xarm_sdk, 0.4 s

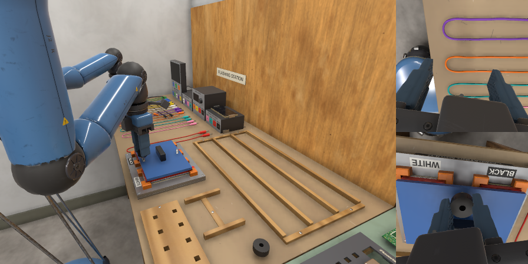R 333 -97 70, 0 0 -100, 22 98 0, 29. L 570 317 77, 0 0 -100, 76 -65 0, 76. Base. Camera -53 -600 405, 73 54 -42, 59 -81 -2
right.set_servo_cartesian([333.5, -96.8, 70.3, -179.9, -0.1, 167.2])
right.set_gripper_position(261)
left.set_servo_cartesian([569.6, 317.3, 76.7, 179.9, -0.2, 49.4])
left.set_gripper_position(689)
base.move(0.0, 0.0, 0.0)

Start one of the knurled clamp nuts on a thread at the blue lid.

right.set_servo_cartesian([333.3, -96.4, 60.0, -179.9, -0.1, 167.2])
right.set_gripper_position(170)
left.set_servo_cartesian([569.8, 317.3, 76.5, 179.9, -0.2, 49.4])
